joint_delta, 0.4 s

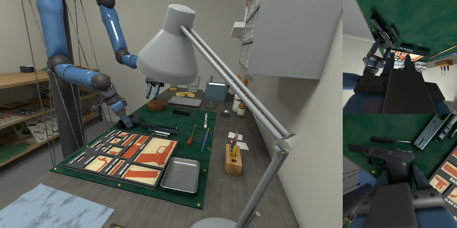R joints 18 -7 96 25 -78 -65, 443 -238 20, 32 32 -89, 70 -71 -1, 67. L joints -22 18 79 38 -81 112, 516 -101 124, 1 -65 -76, 100 2 -1, 30. Torso joints 845. Base. Camera 852 -989 374, -23 91 -34, 96 26 5

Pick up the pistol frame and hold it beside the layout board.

R499499499500503500500 L502499499501500497500 B500500500
